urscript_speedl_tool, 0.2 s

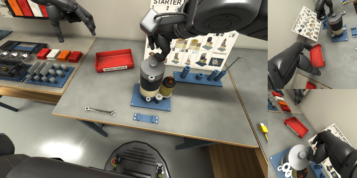R 65 236 294, -4 99 11, -35 -12 93, 12, tips 19 27 107, 17 64 108, 7 43 74, -10 41 65, -22 40 58. L -203 201 359, 1 100 0, -91 1 -42, 94, tips 15 8 124, 24 -101 125, 6 -102 125, -10 -41 66, -21 -39 59. Base. Camera 1265, -2 84 54, 100 2 0

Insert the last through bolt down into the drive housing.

speedl(in_tool([0.001, -0.001, -0.002, 0.00, 0.00, 0.00]), a=5) # right
rq_move(231) # right
set_thumb([0.001, 0.009, 0.001]) # right
set_index([0.000, 0.000, 0.000]) # right
set_middle([0.000, 0.000, 0.000]) # right
set_ring([0.000, -0.005, 0.003]) # right
set_little([0.000, 0.000, 0.000]) # right
speedl(in_tool([0.000, 0.000, 0.000, 0.00, 0.00, 0.00]), a=5) # left
rq_move(4) # left
set_thumb([0.000, 0.000, 0.000]) # left
set_index([0.000, 0.000, 0.000]) # left
set_middle([0.000, 0.000, 0.000]) # left
set_ring([0.000, 0.000, 0.000]) # left
set_little([0.000, 0.000, 0.000]) # left
set_base([0.000, 0.000, 0.00])
